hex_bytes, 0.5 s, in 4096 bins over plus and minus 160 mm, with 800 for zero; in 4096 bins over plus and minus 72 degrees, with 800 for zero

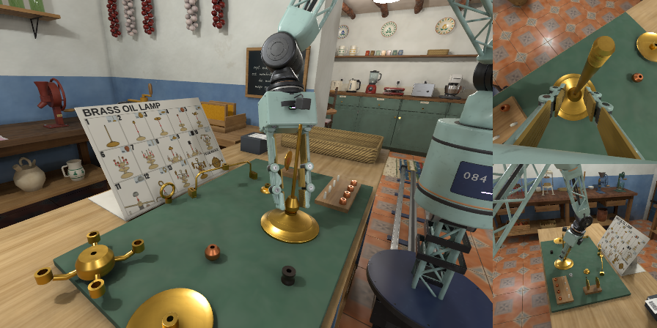R 115 267 494, 9 91 -41, -98 0 -20, 45. Camera 355, 1 35 94, 100 -3 0

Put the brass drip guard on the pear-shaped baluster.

8B7802683800800800BDD
